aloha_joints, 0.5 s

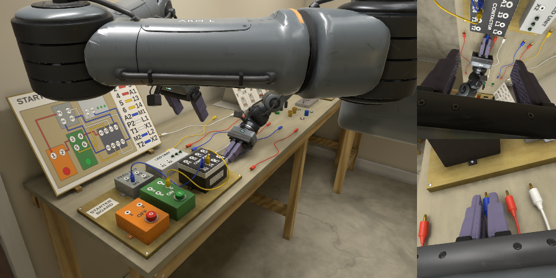R joints 70 49 -118 86 -3 35 -130, 474 -141 838, 6 87 -50, 100 -7 0, 11. L joints 90 44 -84 111 -67 13 70, 460 76 1079, 0 -50 -86, 100 0 0, 75. Torso joints 614. Base. Camera -19 642 1353, 54 -72 -43, -80 -60 0
[1.568, 0.773, -1.465, 1.937, -1.175, 0.233, 1.226, 0.80, 1.213, 0.854, -2.055, 1.493, -0.053, 0.602, -2.266, 0.11, 0.614, 0.000, 0.000, 0.000]

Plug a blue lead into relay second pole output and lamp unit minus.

[1.568, 0.773, -1.465, 1.937, -1.175, 0.233, 1.227, 0.80, 1.264, 0.873, -2.062, 1.547, -0.106, 0.557, -2.243, 0.00, 0.614, 0.000, 0.000, 0.000]
